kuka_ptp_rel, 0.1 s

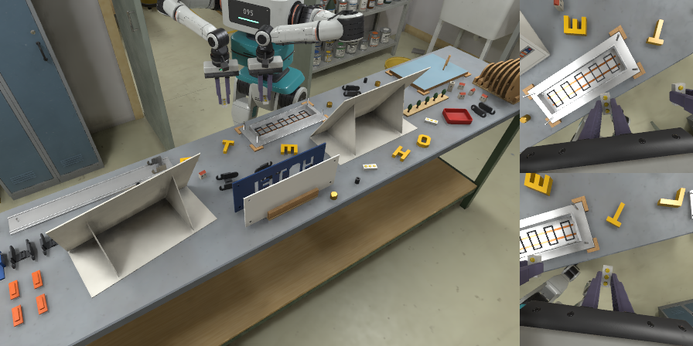R joints 104 2 -102 85 -74 80 39, 424 55 113, 0 0 -100, 64 -77 0, 21. L joints 118 50 -114 134 -79 77 -60, 317 185 113, 0 0 -100, 65 -76 0, 21. Torso joints 381. Base. Camera 1385 833 940, -59 -37 -71, -53 85 -1

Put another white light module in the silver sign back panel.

R: PTP_REL {A1 0.02, A2 -0.01, A3 0.01, A4 0.04, A5 0.00, A6 0.00, A7 0.05}
R: GRIP(0.0)
L: PTP_REL {A1 0.02, A2 0.04, A3 0.00, A4 0.06, A5 -0.01, A6 0.00, A7 0.02}
L: GRIP(0.2)
SET_base({forward 7.4, left 0.1, turn_left 3.32})
